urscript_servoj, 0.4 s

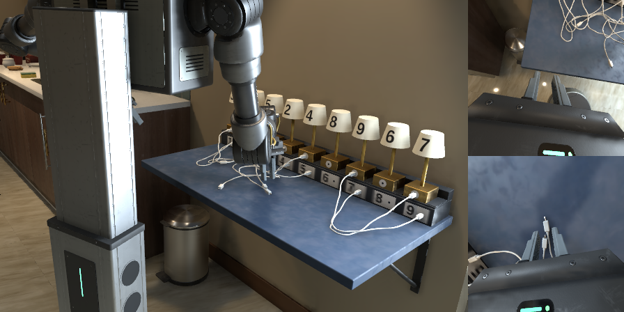R joints 18 0 -18 80 -7 -106 145, 489 -182 63, -10 -17 -98, -85 52 0, 25. L joints 31 73 -66 130 -29 -41 89, 411 332 199, 53 -22 -82, -39 -92 0, 25. Torso joints 923. Base. Camera -753 -725 604, 83 45 -33, 49 -87 3
servoj([0.3177, -0.0001, -0.3184, 1.4024, -0.1189, -1.8496, 2.5304]) # right
rq_move(197) # right
servoj([0.5337, 1.2667, -1.1565, 2.2698, -0.5104, -0.7168, 1.5490]) # left
rq_move(197) # left
set_torso([0.923])
set_base([0.000, 0.000, 0.0000])

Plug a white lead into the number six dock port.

servoj([0.4368, -0.0153, -0.4698, 1.1187, -0.0796, -1.8451, 2.6423]) # right
servoj([0.5328, 1.2675, -1.1565, 2.2707, -0.5088, -0.7172, 1.5481]) # left
set_base([0.000, 0.000, 0.0005])
